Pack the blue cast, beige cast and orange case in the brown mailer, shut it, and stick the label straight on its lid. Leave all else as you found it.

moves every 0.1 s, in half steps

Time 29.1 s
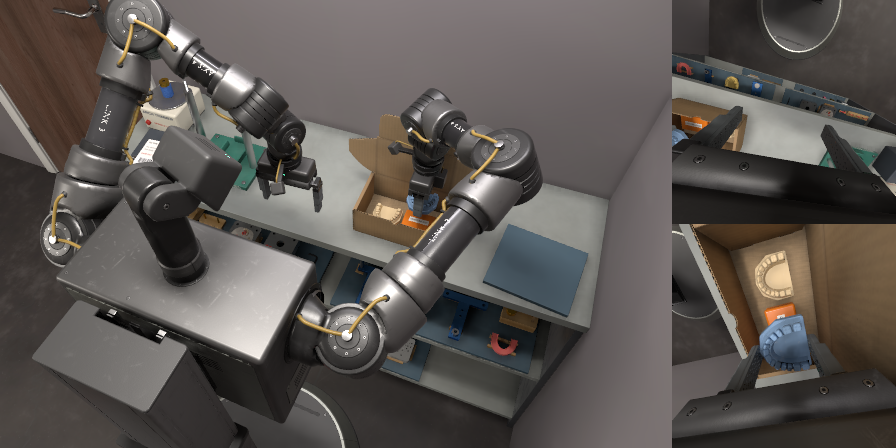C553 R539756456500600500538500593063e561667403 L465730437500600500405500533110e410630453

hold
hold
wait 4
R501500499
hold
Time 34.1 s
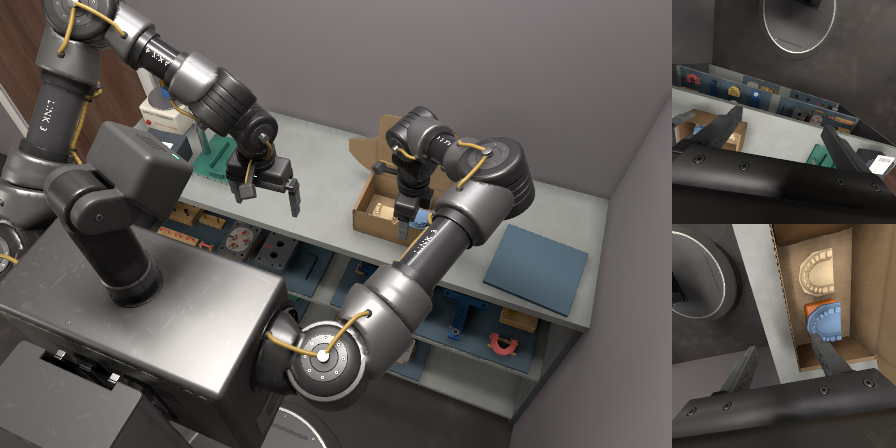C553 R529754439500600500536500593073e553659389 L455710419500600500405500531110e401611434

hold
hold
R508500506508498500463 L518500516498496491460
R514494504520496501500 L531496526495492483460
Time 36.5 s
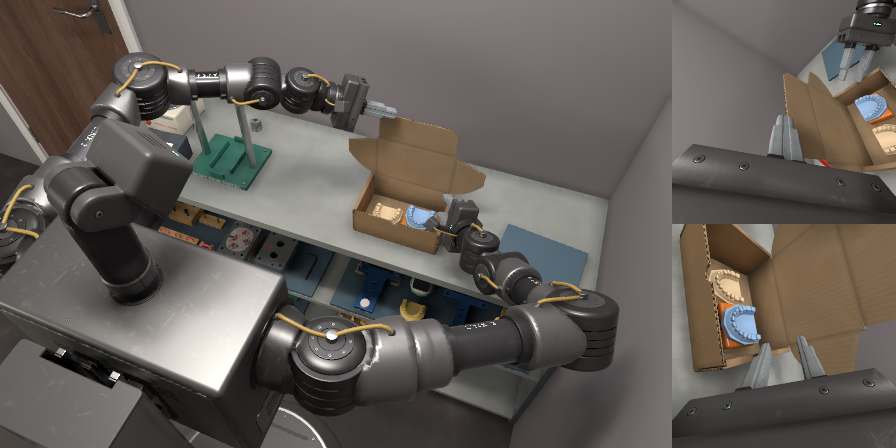C553 R551752451483541590517412544036e581688340 L523704479594534507470590467000e396667460

L552506528493486474500
L542510516494488478500
L525504507498494486500
L510502502
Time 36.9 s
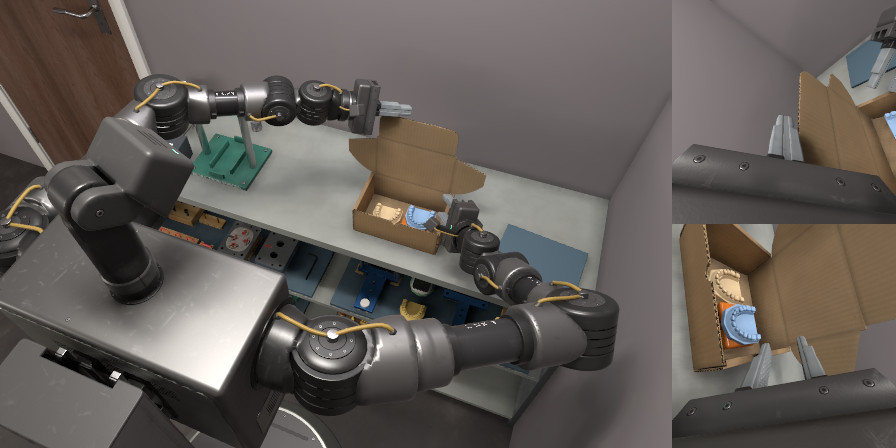C553 R552752452483541590517412544036e581688340 L531706483597522512484591463000e403678457

hold
L501500499499498499500
hold
L500500500500500500500
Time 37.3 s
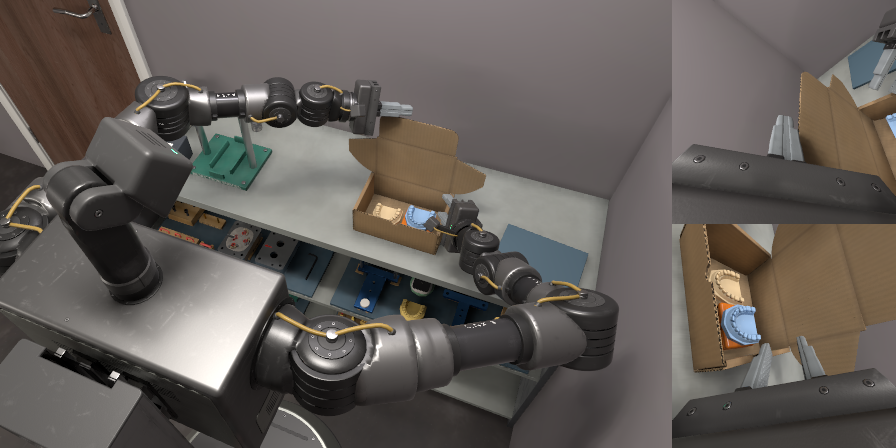C553 R551752451483541590517412544036e581687340 L531706483597522512485591462000e404679457

R500500500 L499500499
R499506501 L494508497
R499512501500498500500 L493516493501498499500
R499514501 L490514483504498499500
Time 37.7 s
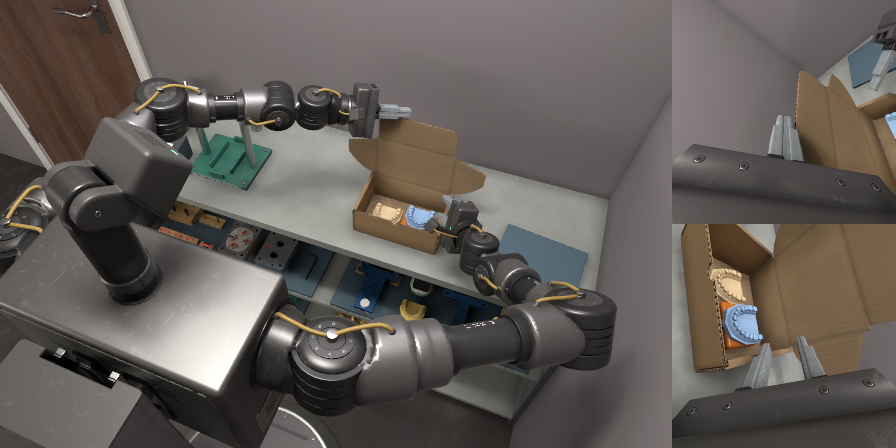C553 R551754452483541590517412544036e580688341 L530707481597520513486592463000e403680457

R499512501 L487512471507500499500
R500508500 L486514467510500496500
R500508500 L486516467513500496500
L489520467514502495500
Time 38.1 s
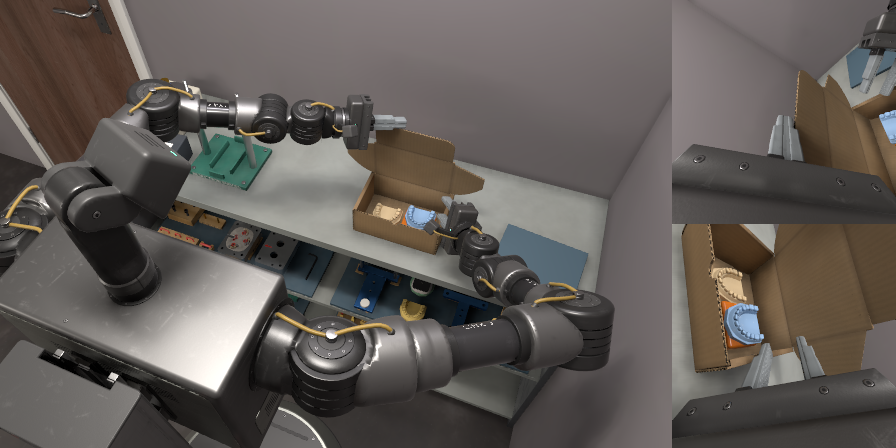C553 R551754452483540590517411543035e580689341 L527708474597516515489595472000e399681459

L490522468516502494500
L490526468516500494500
L493532471517500495500e494526497
L493536474517502495500e499530496
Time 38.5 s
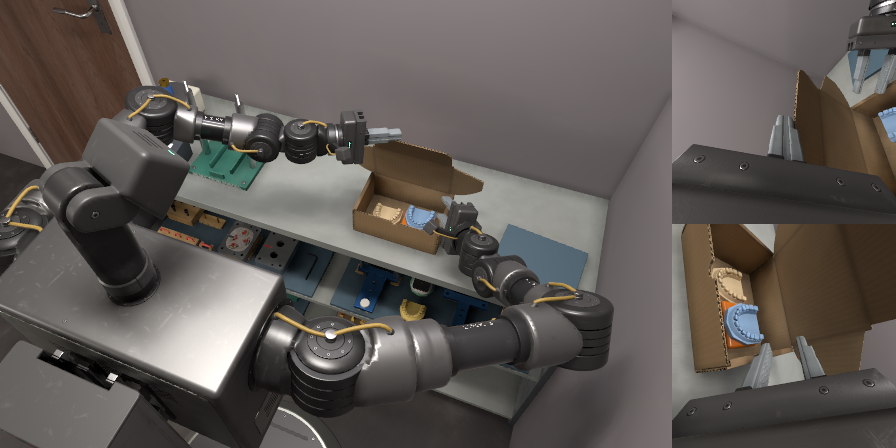C553 R551754452483540590517411543035e580689341 L524710467598509517494599485000e396686459

L494540476517502495500e500534494
L494550476516500494500e500542492
L494554476515500492500
L495558480512500495500
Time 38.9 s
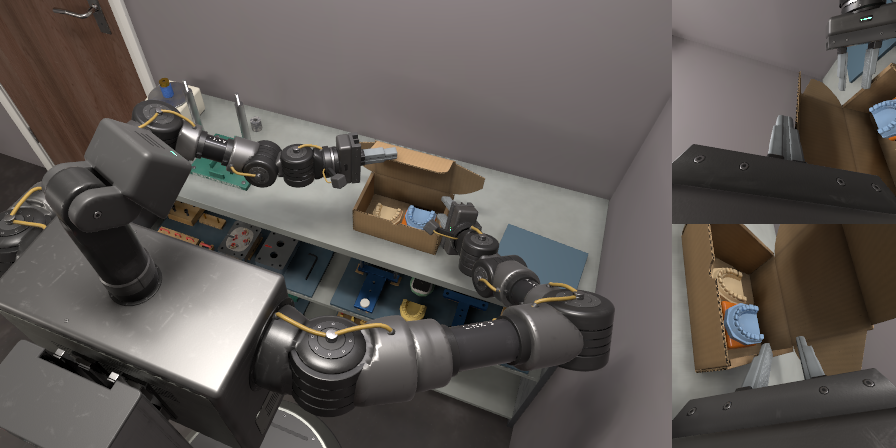C553 R551754452483540590517411543035e580689341 L522719461598502518499600496000e395694457

L497562484510502496500
L499568490504502499500
L503566500496500501500
L507558510490500504500
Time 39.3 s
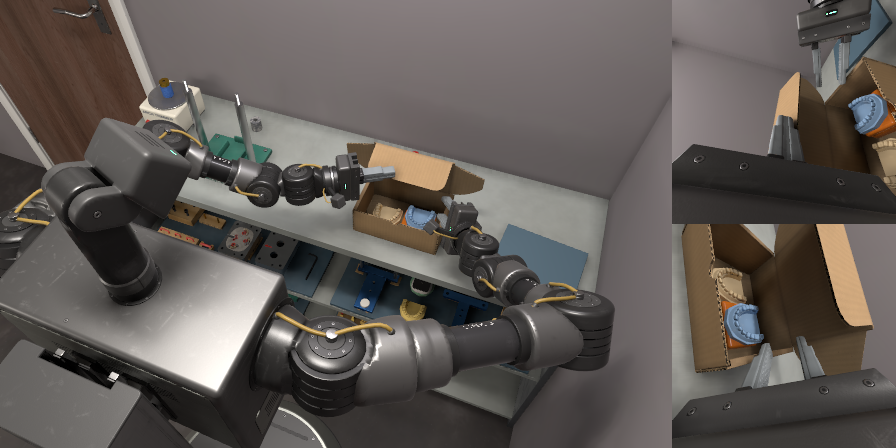C553 R551754452483541590517411543035e580689341 L522733460599502517499600497000e397704454

L506544516486500505500e510512491
L501500507
R503502500 L494458500
R520484495 L486436521494496505500
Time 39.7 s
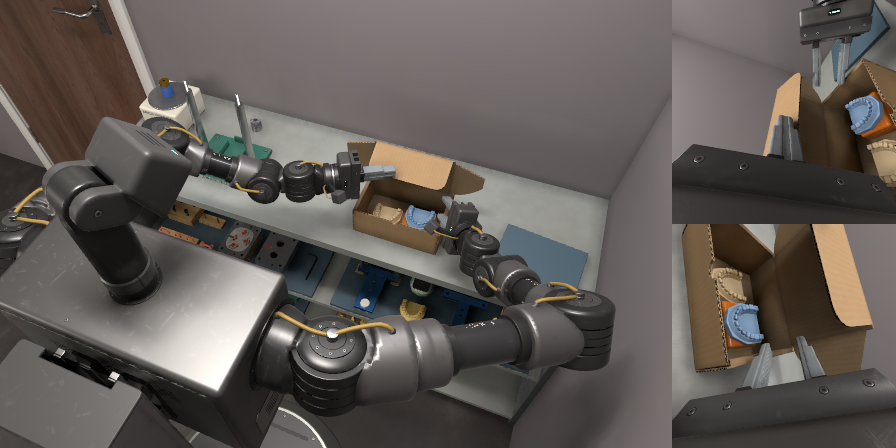C553 R552754452482541590517412544035e580689341 L522730461598505517497600491000e396703454

R543460488499500501540 L476430548487492506500
R564440488500500500540 L459440562485486508500e456438529
R577432495500500500540 L442456567488478511540e448442526
R586438514500500500540 L430476577488474514540e444450521
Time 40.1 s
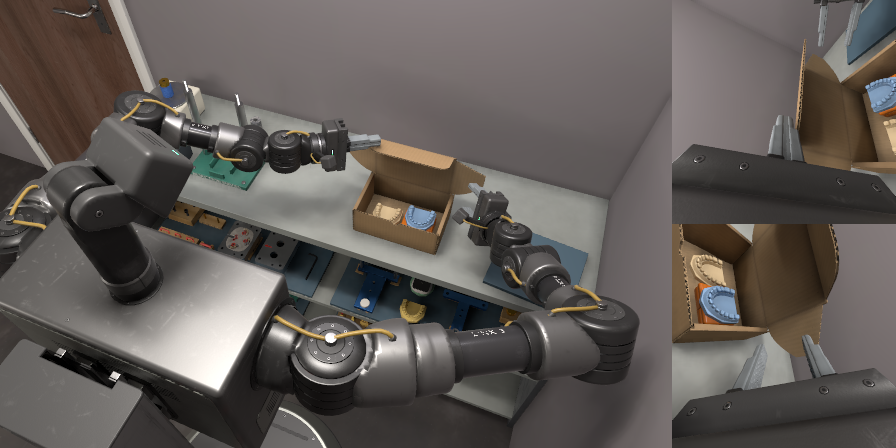C553 R567741450482541590518412543057e583682334 L512718475595514529492598481000e387690460

R588450534500500500528 L428492584485476513540e444460516
R585462552 L429502589485478513540e448466512
R572466564 L432510589487476515540e459466508
R532478568 L448528580485474516540
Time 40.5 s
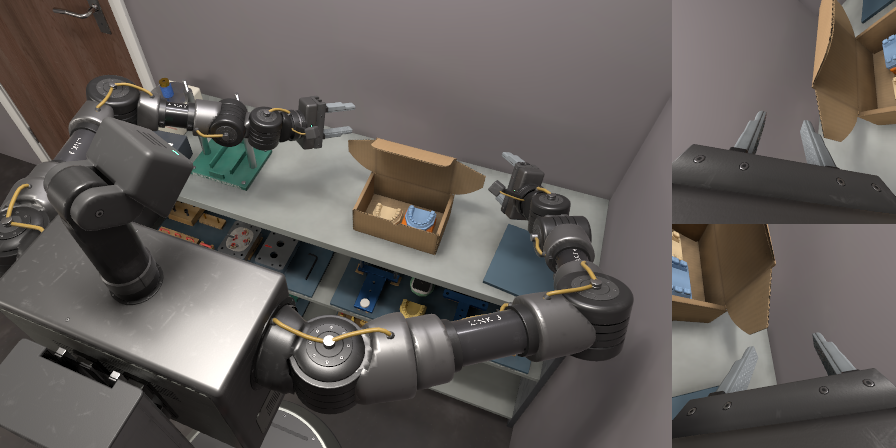C553 R582734460482541589518412544077e582678341 L498719492587526541487594470049e376682463

R496488563 L468546566484474518529
R487498539 L494558544485478516500
L515556522488484511500
R501500499 L515536505494490505500
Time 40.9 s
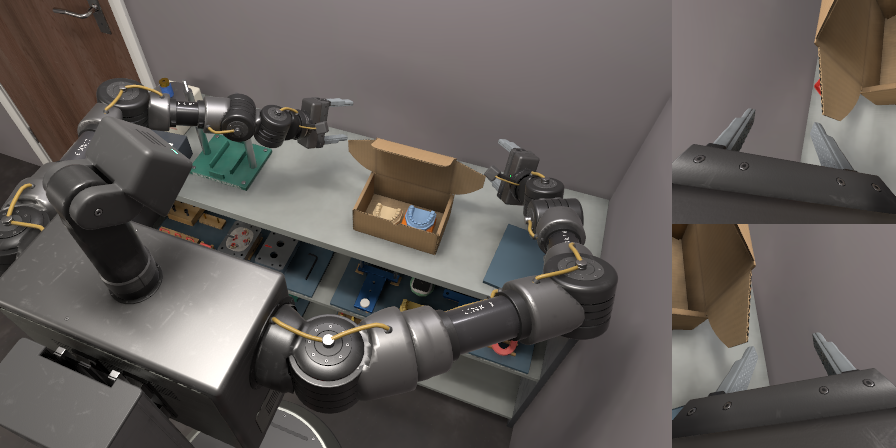C553 R581732469482541589518412544077e580679349 L496731503576540551483588457078e381683462

L507514499
L500502500
hold
R499500501
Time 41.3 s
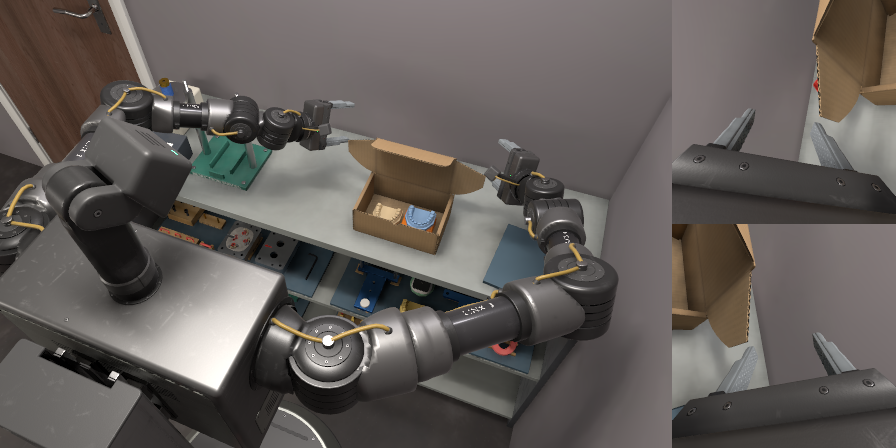C553 R581732469482541590518412544077e580679349 L496732503575540552483588456078e383685462

L501500499
hold
hold
hold
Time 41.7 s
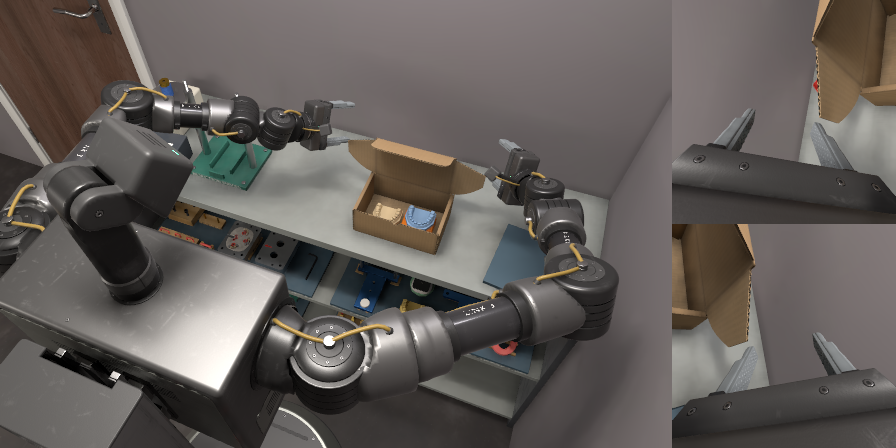C553 R582732469482541590518412544077e580679349 L496732503575540552483588456078e383685462

L499500499
hold
hold
R485500492499502499500 L506498486500498503500
R471500483497506497500 L511500471500496503500
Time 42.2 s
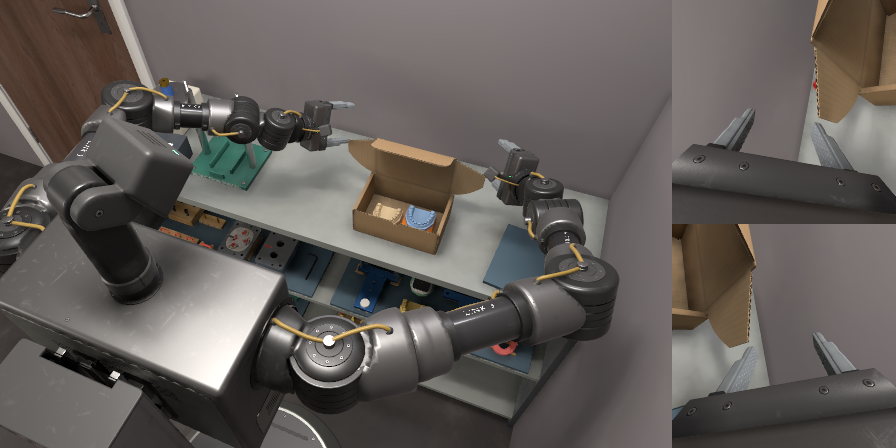C553 R580732468483541589518412544077e580678348 L497732502575541552482588456078e383684462

R469500474499510496500 L509500459501492504500
R468500467499514493500e508486471 L499502455504486507500e520490498
R459500470496516493500 L508502449504484507500
R456502475496518493500 L515502451502482509500
